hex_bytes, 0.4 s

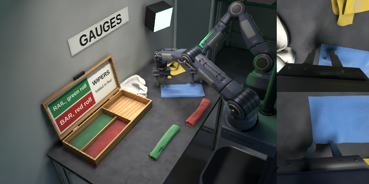R 324 1038 1413, 0 100 0, -100 0 -3, 46. L 88 1037 1406, 0 100 -1, 100 0 3, 46. Base. Camera 1068, -4 62 79, 100 7 0

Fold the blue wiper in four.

80581467080080080095F7FC813671800800800947800800800
